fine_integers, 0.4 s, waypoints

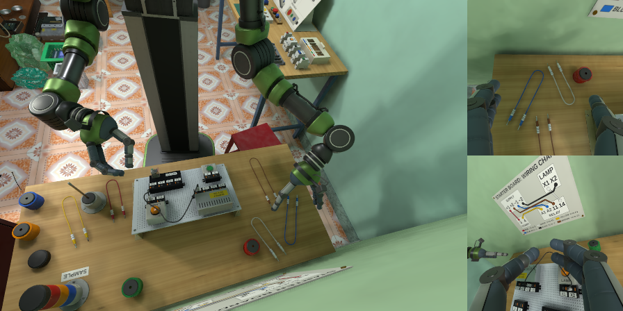R 471 -65 297, 81 54 -23, 43 -81 -40, 16, tips 0 -17 145, 12 16 146, -12 16 147. L 549 425 163, 53 -2 -85, 5 -100 5, 126, tips 0 75 145, 12 -74 147, -12 -74 147. Base. Camera 733 119 801, -49 16 -86, 9 99 13
47070,-6462,29718,-20712,-1686,-14446,1570,0,-1719,14504,1151,1564,14626,-1152,1558,14655,54904,42505,16306,29857,906,8576,12610,0,7527,14519,1152,-7379,14653,-1151,-7402,14684,0,0,0

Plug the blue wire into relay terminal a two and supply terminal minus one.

47004,-6471,22183,-20711,-1674,-14438,1553,0,-1705,14484,1152,1576,14622,-1152,1573,14653,54940,42499,8771,29859,906,8572,12610,0,7534,14514,1151,-7363,14680,-1152,-7445,14670,12,5,1
